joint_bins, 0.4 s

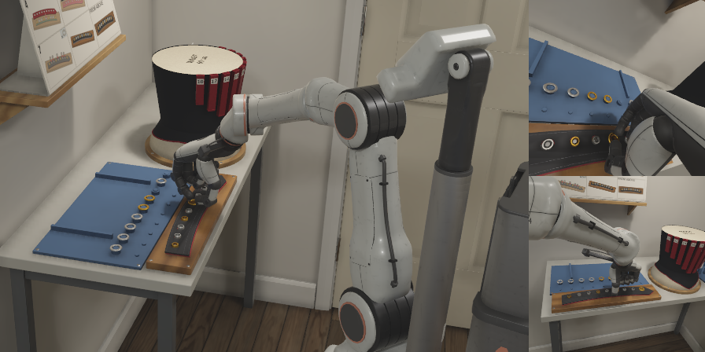R joints 32 8 107 10 34 -38, 612 -278 20, 0 0 -100, 96 -27 0, 2, tips 25 49 154, 26 82 156, 9 62 104, -14 57 93, -30 55 84. Torso joints 279. Base. Camera -259 1199 955, 38 -81 -45, -89 -45 6

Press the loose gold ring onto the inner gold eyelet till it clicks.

128 134 132 137 118 124 0 128 129 128 128 128 128 128 128 126 128 128 126 128 128 126 128 128 128 128
